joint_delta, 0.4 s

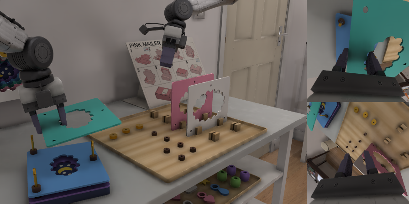R joints -34 48 -51 130 13 -51 26, 21 -140 238, -4 45 -89, 52 -75 -40, 34. L joints 9 57 -91 111 17 -47 51, 92 261 134, -7 -14 -99, -48 -86 16, 48. Torso joints 690. Base. Camera -508 675 400, 55 -78 -29, -81 -58 0

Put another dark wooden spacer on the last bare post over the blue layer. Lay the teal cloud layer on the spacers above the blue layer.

R522548426520386377359500 L475513492456399488538490 T499 B500500500
